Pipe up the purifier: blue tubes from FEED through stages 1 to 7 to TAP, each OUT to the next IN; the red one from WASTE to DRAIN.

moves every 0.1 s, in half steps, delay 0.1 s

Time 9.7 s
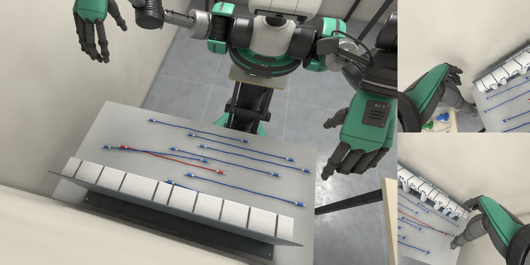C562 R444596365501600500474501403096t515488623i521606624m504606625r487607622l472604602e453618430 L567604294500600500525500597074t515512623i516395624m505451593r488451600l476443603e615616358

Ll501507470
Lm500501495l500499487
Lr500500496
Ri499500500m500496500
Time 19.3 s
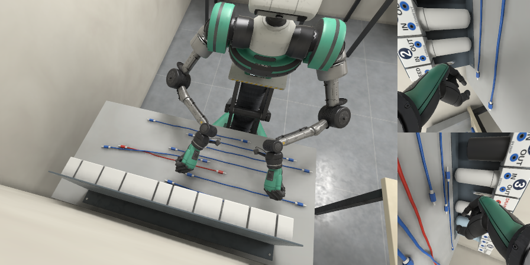C562 R470735327421561503499504400015t515526624i515568625m506543575r490540567l478539560e473706426 L584735293566561457557497582004t516467622i516440623m506457573r490460565l479461559e640704374

R478536462501532504500r500500499 L494536446499472496500
R480530462501528502500 L492528444499476498500
R483522465501524502500 L491520449498484499500
R487514468501518502500 L490514455498488499500
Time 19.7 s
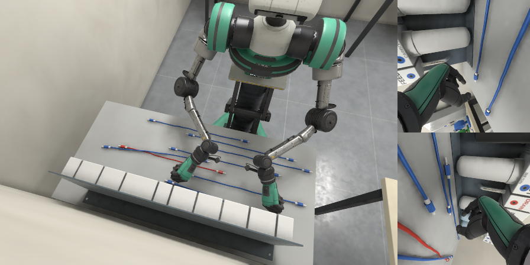C562 R466741320422560520478504403015t515526624i515568625m506543575r490540566l478539560e482706414 L583741283574559469541496591014t515474624i515433625m506457574r490460566l479461560e625703370

R491506473501512502500 L493508465
R495504481498508501500 L495504474500496500500
R497500490498504501500 L498500486
R499500498
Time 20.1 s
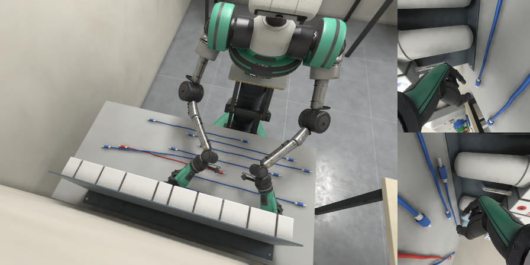C562 R464743316423559526471504404015t515526624i515568625m506543575r490540566l478539560e487704408 L582743277576559472538496593014t515474624i515433625m506457574r490460566l479461560e618700368

hold
hold
L500500500
hold
hold
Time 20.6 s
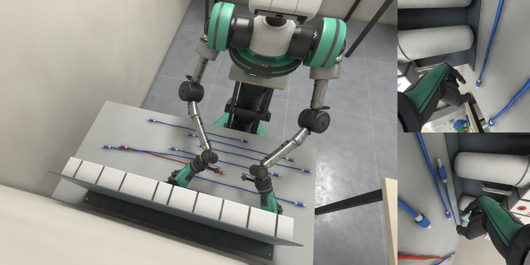C562 R464743316423559525471503404015t515526624i515568625m506543575r490540566l478539560e487704408 L582743277576559471538496592014t515474624i515433625m506457574r490460566l479461560e618700368

hold
R499502498t500501500i500499500l500500499 L499502498i500499500
R499508496t500509498i501491498m500500498r500500499 L501508496500498500500
R498512494500498500500t500502500i500498500m500500499r500500501 L504512491
R498516494500496500500t501507498i501493498r500500499 L505516488500498500500
R499524496t501515495i502485495m500500497r500500498l501501498 L505524488
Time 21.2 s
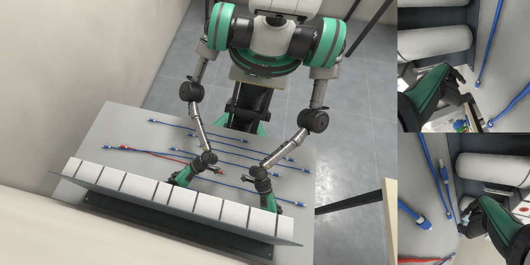C562 R464744315423559525472504404008t515530624i516563625m506543573r490540566l478539559e487704408 L582744276576559472537496593015t515474624i515432625m506457574r490460566l479461560e616700367

R501532496t500501500i500498500m500500501r500501500l501500500 L502532493500498500500
R499536498t500505499i500496499m500500499r500500499l501500499 L501536498
R499536498t499490503i498511503m500500502r500500502l500500501 L500536500
R501530502l500500501 L500530500
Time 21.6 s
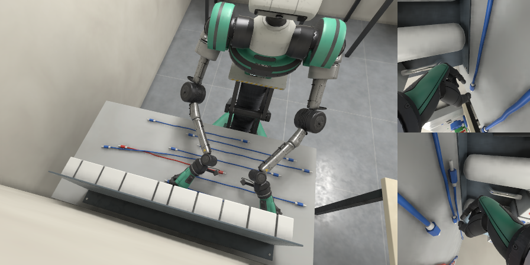C562 R464751314423559524473504404000t516537622i516556623m507543573r490540565l479539558e489704407 L583751274576559473536496593015t515474624i515432625m506457574r490460566l479461560e613700368

R501522502 L500522500
R501514502 L500512500
R500510500 L501510502
Li500499501
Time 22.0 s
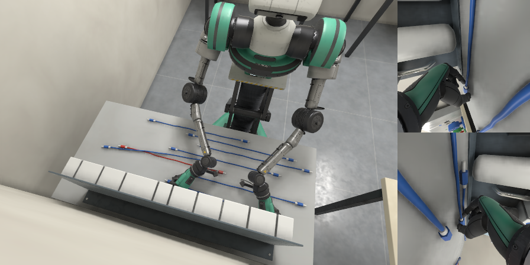C562 R464755315423559524473503404009t515530624i515564625m507543574r490540566l479539560e491705407 L583754274576558473536496593015t515474624i515433625m506457574r490460566l479461560e611700368

hold
Ri500501501
Li501499500
hold
hold
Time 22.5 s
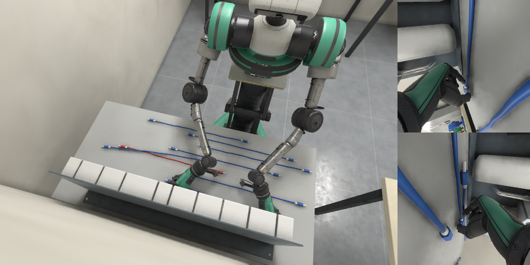C562 R464755315423559524473503404010t515529624i515564626m507543574r490540566l479539560e491705407 L583754274576558472536497593015t515474624i515432625m506457574r490460566l479461560e611700368

hold
Rt500497500i500504500
R500504500502498499500t500495500i500508500 Li501499501
R500502500 L500508500502500501500
R501500498i500508500
R499500498i500506500
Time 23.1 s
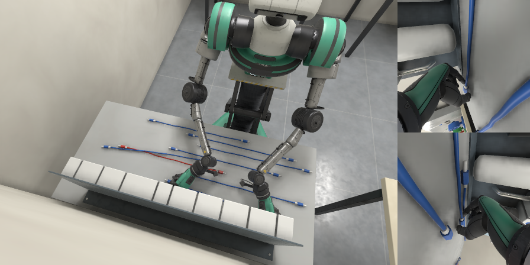C562 R464755315422559523473503404017t515525624i515570625m507543574r490540566l479539560e490705407 L583754274576559472536497593015t515474624i515433625m506457574r490460566l479461560e611700368

R499500498500498500500i500504500 L502508499
Ri500501500
R499504498i500499500 Li501497500
Ri500497500
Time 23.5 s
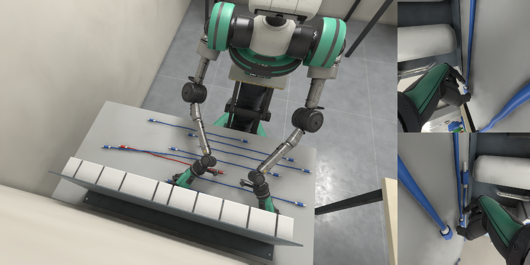C562 R464755315422559523474503403019t515524624i515574625m507543574r490540566l479539560e490705408 L583754274576559472536497593014t515474624i515433625m506457574r490460566l479461560e611700368

R500506500i500496500
R500506500 Li502497501
Ri501496500
Rt501507499i502492499r500500499
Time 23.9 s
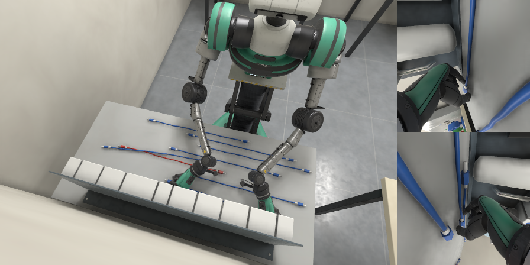C562 R464755315422558522474503403019t515524624i514572625m507543574r490540566l479539560e490705407 L583754274576559472536497593015t515474624i515432625m506457574r490460566l479461560e611700368

Rt502516496i503483496m500500497r500500497l500500497
Rt502522494i504477493l501500497
Rt501513497i502484496m500500497r500500497 Li501497501
Rt500503500i501495499m500500497r500500497l501501497
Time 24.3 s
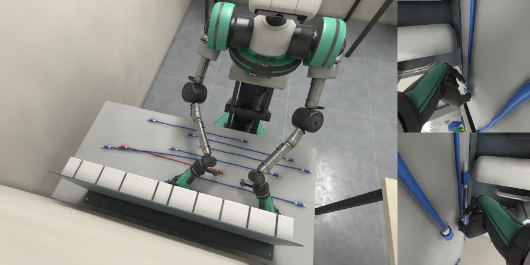C562 R464755315422558522474503403001t516536622i516562623m507543571r490540563l479539557e490705407 L583754274576559472536497593015t515474624i515433625m506457574r490460566l479461560e611700368

Rt500494502i500504502m500500497r500500497
Rt500492502i500506502m500500497r500500497l500500498 Li501496501
Rm500500499r500501500l499500500 L500508500
Rt500500501i500501501m500500502r500501502l500500502 Lt500498500i500501500
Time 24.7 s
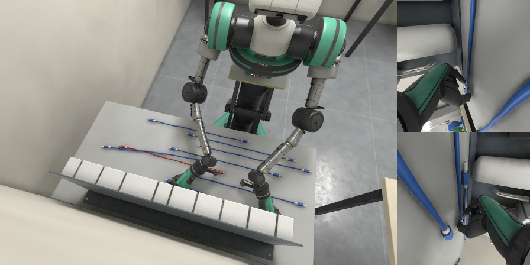C562 R464755315422558522474503403009t515529624i516563624m507543568r490540560l479540554e490705408 L583754274576559472536497593015t515474624i515432626m506457574r490460566l479461560e612700368

R498506499t500508498i500496499 Lt500496500i500505500
Rt501514496i501490497m500501500r499501499l501500500 Lt500496500
Rt501513496i502489497m500500497r499500497l500500498 Lt500496500i501506500
Rr500500497 L502506501t500496500i501507499
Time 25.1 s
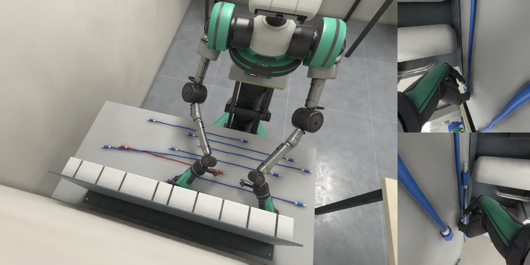C562 R464755314422558522474503403001t516536622i516561624m507544568r490541561l479540555e490705407 L582754274576559472536497593010t515470624i515434626m506457574r490460566l479461560e611700368

Rt501507498i502489497m500500497r500501497l500501498 Li501507499
Rt501508498m500500497r500501497l500501498 Lt500496500i501508499
Rl500501498 Lt500496500
Rm500501498r500501498l500501498 Li501508499
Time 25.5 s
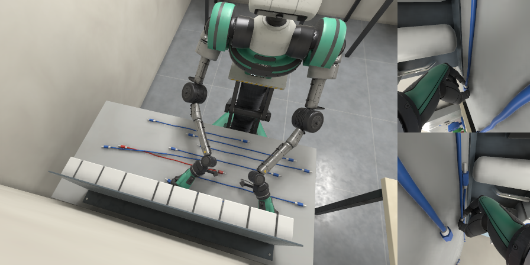C562 R464755314422558522474503403001t516536623i516560624m507544564r490542557l478541552e490705407 L582754274576559472536497593004t515466624i515437626m506457574r490460566l479461560e612700368

Rt501509497i502489496 Lt500501500i501505499
Ri502488496 Lt501495498i502510497m500500499r500500499l500500499
Lt501490496i502515495m500500497r500500497l501500497
Lt501486495i503517494
Lt501487496m500500497r500500497l501499497
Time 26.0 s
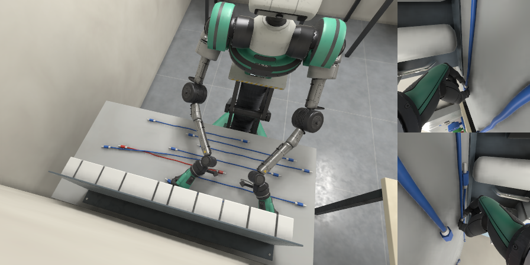C562 R464755314422558522474503403001t516536623i516560624m507545563r490543556l478542551e490705407 L583754274576559472536497593002t515465624i515439626m506456572r490460564l479461558e612700368

Lm500500497r500500497l501500498
Lm500500497r500500497l500500498
Lm500500497r500500497l500500498
R500500500500500500500 Lm500500497r500500497l500500498
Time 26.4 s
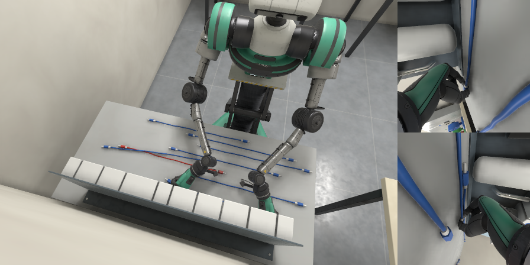C562 R464755314422558522474503403001t516536623i516560624m507545563r490543556l478542551e490705407 L583754274576559472536497593002t515464624i515439626m506456568r491460560l479460554e612700368

hold
Lm500500497r500499498l500499498
hold
Rt500508498i501491497
R498504501t500503499i500496499 Lm500499498r499499499l500499499
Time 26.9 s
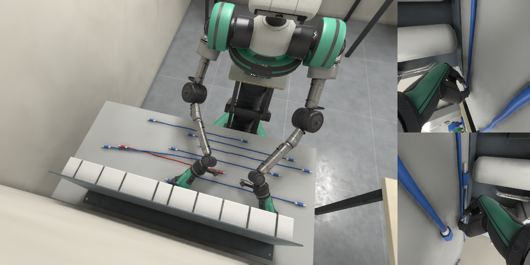C562 R464755314422558522474503403001t515536623i516560624m507545563r490543556l478542551e490705408 L583754274576559472536497593002t515464624i515439626m507456565r491459558l479459552e612700368

R499506502502500499500t500499500i500501500
R499506502
Rt500499500i500502500 Lt502488496r500499499
Rt500498500i500503500
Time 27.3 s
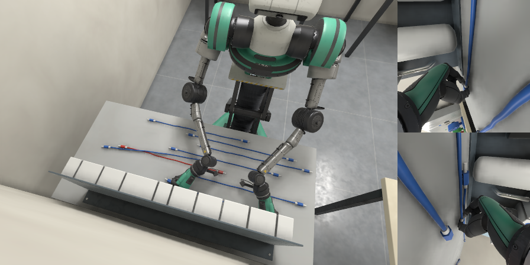C562 R464755315422558522475503403003t515534623i516561624m507545563r490543556l478542551e490705408 L583754274576559472536497593002t515464624i515439626m507455563r490459557l478459551e612700368

Rt500497500i500504501
Ri500505501
Ri500505501
Ri500506501
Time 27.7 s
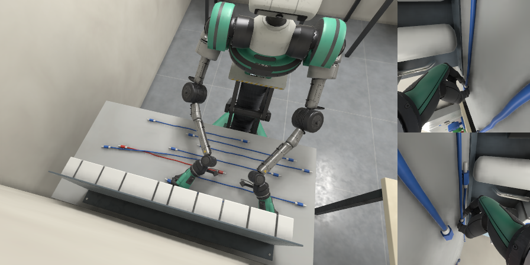C562 R464755315422558522474503403007t515531623i516561624m507545563r490543556l478542551e490705408 L583754274576559472536497593002t515464624i515439626m507455563r490458556l478459551e612700368

Rt501502500i500504501
Ri500504501
hold
R498506499501500498500
Ri500504502
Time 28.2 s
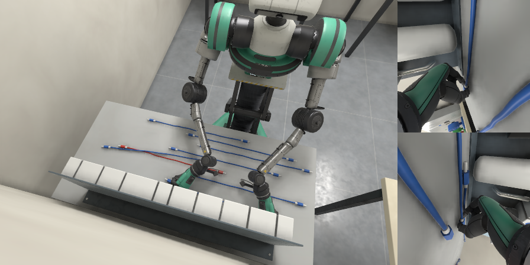C562 R464755315422558522474503403006t515532623i516562624m507545563r490543556l478542551e490705408 L583754274576559472536497593002t515464624i515439626m507455563r490458556l478459551e612700368

hold
Ri500505502
Rt500498501m499499508r500498507l501498507
Rt500502501i500500501m499499511r500498510l501497508
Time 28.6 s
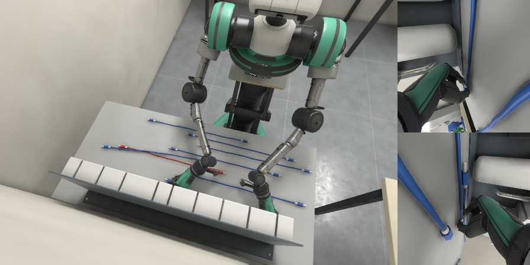C562 R464755315422559522474503403005t516533623i516562624m507545563r490543556l478542551e490705408 L583754274576559472536497593002t515464624i515439626m507455563r490458556l478459551e612700368

Ri500499501
Rt500504500i500499501
Rt500501500i500501501l500500501
Rt500505498i500497499
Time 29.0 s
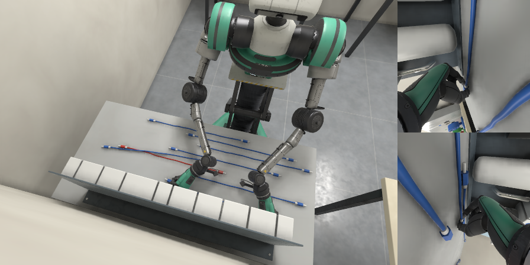C562 R464755314422559522475503403003t515534625i516560625m506544574r490541566l479539559e490705407 L583754274576559472536497593002t515464624i515439626m507455563r490458556l478459551e612700368

Rt501511496i502492497m500500497r500500497l500501498
Rt501514495i502488495l501500497
R499508502t501512496i502488496m500500497r500500497l501501497
Rm500500497r500500497l501501498
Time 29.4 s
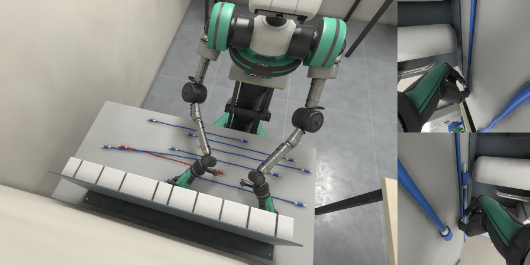C562 R464755314422559522475503403001t515536623i516560625m506544572r490541563l479539557e490705407 L583754274576559472536497593002t515464624i515439626m507455563r490458556l478459551e612700368

Rm500500497r500500497l500500498
Rm500500497r500500497l500500498
Rm500500497r500500497l500500498
Rt501512496i502486495m500500497l500501498 Lt501486495i503517494r500499500
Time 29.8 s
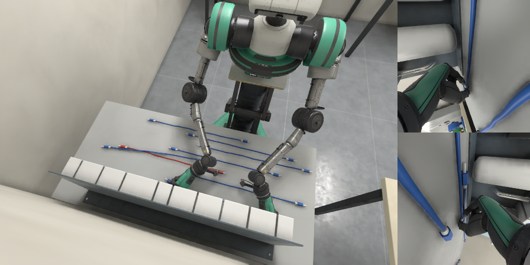C562 R464755314422559522475503403001t515537623i516560625m506544568r490541560l479540554e490705407 L583754274576559472536497593002t515464624i515439626m507455563r490458556l478459551e612700368

R499500502t502520492i504478491m500500497r500501498l500501498 L501500502t502478491i504525489
R499492502t503524490i505475488m500500497r500501498l500501498 L501490504t503475489i506528487
R500478508 L501480512t503475489i504529487
R504466514500496500500t502518493i503484493m500501498r499501498l500501499 L505470519500502500500t503476490i502526488
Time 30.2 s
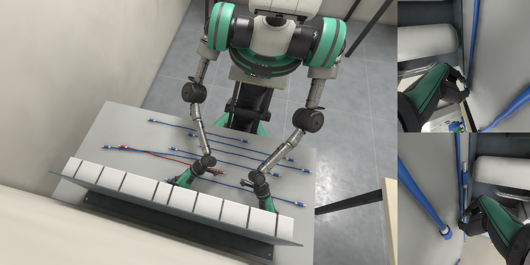C562 R464754315422559523475504403000t515539623i516556624m506544564r490541557l478541552e489705408 L583753275576559473536497593001t515464624i517441625m507455563r490457556l478459551e614700368

R506456523500492500500t501510497i501492498m500501498l500501499 L508458531500504500500t501484494i503518493r499499499
R511450532500488500500t501509497i501493498 L511452543500508500500t500488496i502513496
R517448539499482498500t501512496i502489496r500501499 L512450553501512502500t500484494i503516494
R521446540499478498500t502516494i503485494 L513450557502516501500t500481493i503519493
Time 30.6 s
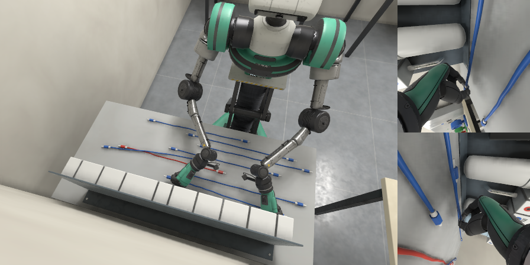C562 R466745320421559517481504402000t515539623i516558624m506545562r490542556l478542551e482707417 L584745281574559469540497591002t517465624i516441626m507455563r490457556l478458551e626704371

R525448539499472498500t502519493i503482493r500501500 L513452559502522501500t501479492i504522491
R531450537499468498500t502521491i503480491 L513454557502526501500t501476490i505525489
R533452531499466496500t503523490i504477490 L511454551503532503500t501474488i505527487
R535450524501464496500t503525489i503476489 L509452543503534503500e583482515
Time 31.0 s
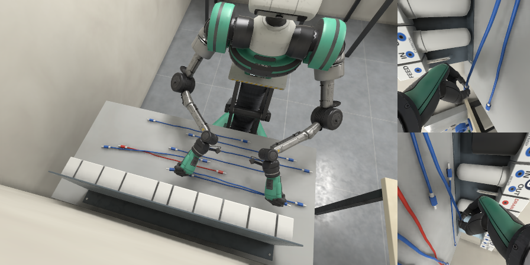C562 R472735327420561500502503400000t515540623i521557625m506545562r490543556l478542551e472706428 L586735292567561458555497584001t516464624i516441625m507455563r489457556l478458551e642705376

R536450517501464496500i500476488e457476532 L509450535501536504500
R537450513501464496500 L508450531503538503500
R538450511499462496500 L506448530503538503500
R542452510499462496500 L504450530503538503500
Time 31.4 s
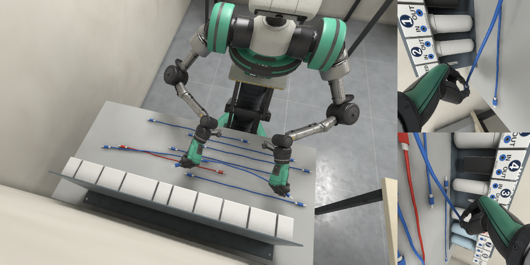C562 R480723329426563478531503405000t511541623i516556624m506545562r490543556l478542551e464701434 L587724300551563442577497564001t516464623i517441625m507455563r489457556l478458551e657699379

R546452509501462496500t506522491i504478490 L503452526503538503500
R551454505501462496500t507524489i505476488 L502454522503538503500
R559456503501462496500t506522491i504478490 L501456520503538503500
R566458499501462496500t506519492i503480491 L499458519505536503500t501477490i504524489
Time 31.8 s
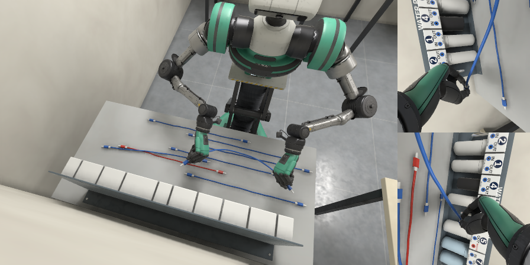C562 R489715330435565461553502415000t511541623i516556625m506545562r490543556l478542551e460697436 L587716304535565432590498544001t516464623i517441625m507455563r489457556l478458551e669690381

R571458496503462495500t506522491i504478490 L496460518505536503500t501475489i504527488
R573462495503462497500t506519492i503480491 L495460514505536503500
R577462492503462497500t506522490i502477489 L495464512505536503500
R576466488501462496500t506524489i503475488 L494466508503534503500i505527487
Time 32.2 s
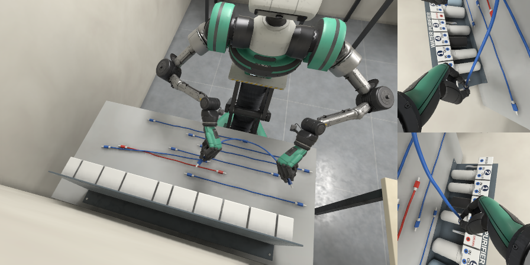C562 R507706328451567445575502434000t511542623i517557625m506545562r490543556l478542551e459694430 L585707308513568428599498517001t516464624i516441626m507455563r489457556l478458551e677679382

R575470478501464496500t506522490i503477489 L492470500503534503500
R575478470503468497500t507524489i504475488 L491476490504532501500
R574486458503470497500 L488486478504528501500
R571494448501472498500t505494503i498506502m500499506r500498504l501498504 L486494471504526501500
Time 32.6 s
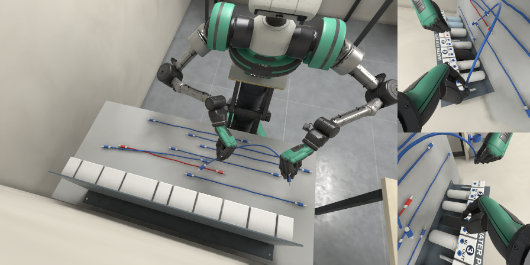C562 R521702323464569437587501451000t510546621i518551623m506545562r490543556l478542551e464694420 L583702307499569428600499497001t516464624i516441625m507455563r489457556l478458551e678674381

R549500460499480498500t505498503i499503502m500498512r500497510l501497509 L489500474502518501500
R522500482t505499502i500501502m500499511
Ri500498501 L498500501t500477491i504523490
Ri500496500 Lt500485495i503516494
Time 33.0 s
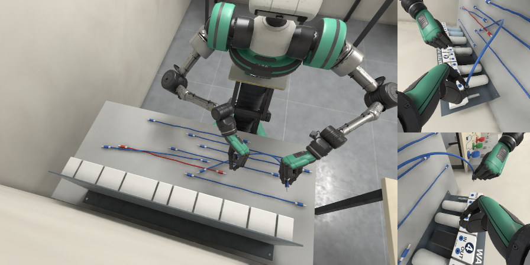C562 R529702316472570434592501462000t514542624i516555626m506543573r490540565l479539559e467694414 L581702303491570429599500487001t516464624i516441625m507455563r489457556l478458551e677675379

Rt502511496i501489495m500500499r500500499l500500499 Lt499489497i501512496
Rt502506499i501495498m500500497r500500497l501500497 Lt500488496
hold
Rm500500497r500500497l500500497
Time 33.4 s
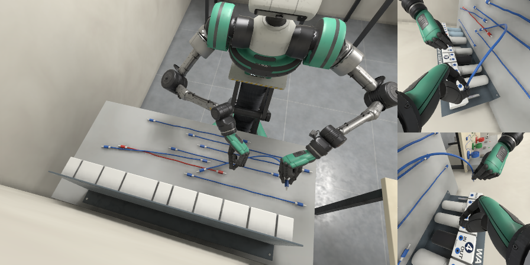C562 R529702317472570434592500462000t514543625i516554626m506544572r490540563l479539557e467694414 L581702303491570429599500487002t516465624i516441626m507455563r489457556l478458551e677675379

Rt502504498m500500497l500500498
R495500503500502500500t501500499i500499499m500500499l500500499 L501500502500498500500
R487504506500506500500t501491500i499507500m500500502r500500502l500500502 L500504500500494500500
R475508509500512500500t501484500i499513500m500500505r500501504l500500503 L502508501500490500500
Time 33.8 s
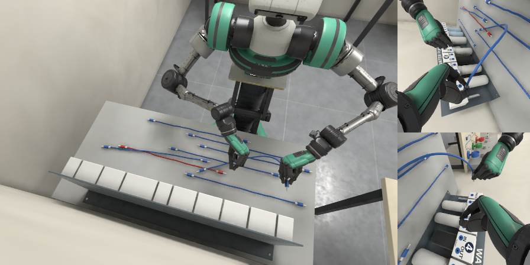C562 R528702317471569434592500460000t514541624i516555625m506544570r490540562l479539556e467694415 L581702303492570429599500489002t516465624i516441626m507455563r489457556l478458551e677675379

R464514512499516502500t501484500i499513500m500500502 L502512501498484499500
R450518515499522502500i499509500m500500502r500500502l500500502 L505516503498478499500
R439522518499528502500 L505520503498474499500
R427524521499534502500 L507526502498470499500
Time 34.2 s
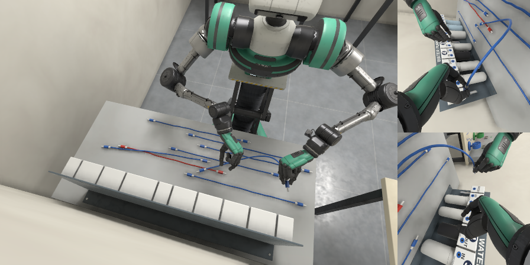C562 R518706320461569439585501447015t515526624i515568625m507544574r490540566l478539559e464695421 L582706303503569428600499503002t516465624i516441626m507455563r489457556l478458551e676678380

R419528523499538502500 L507528502495466497500
R413530525499538502500 L507528502495464497500
R413532525497538505500 L506528500496462499500t500486495i502513495
R417532524497540505500t500501500 L506530498496462499500
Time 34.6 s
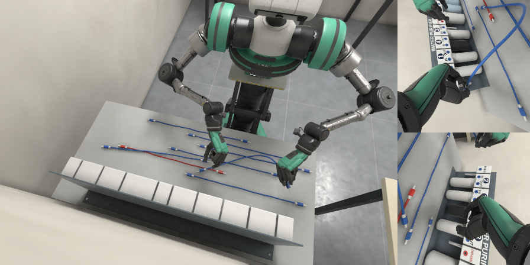C562 R503711325447567449571501429016t515525624i515569625m507544574r490540566l478539559e461696431 L584711304519567428597498524002t516465624i516441626m507455563r489457556l478458551e672685380

R425534520499540504500 L505534497495462497500t500485495i502514495
R431536512499540504500 L504536491497462497500t501482493i503517493
R437540506499540504500 L503540487497462497500t501479492i504520492
R446542500499538504500 L501542481497462497500t501477490i504523490
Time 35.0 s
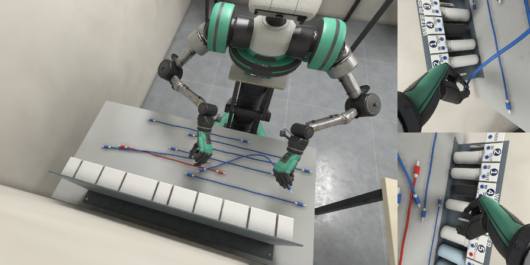C562 R487718329433565465548502412015t515526624i515569625m507544574r490540566l478539559e462699435 L586718303538565434587498549002t515465624i516441625m507455563r489457556l478458551e663695380

R453546496501538504500 L498546478497462495500t502474489i504525489
R459548492501538504500 L497548472497462495500t503473488i502526488
R464550489499538504500 L496548470497462497500t505474489
R467548484500538506500 L493550467499462496500t506474488
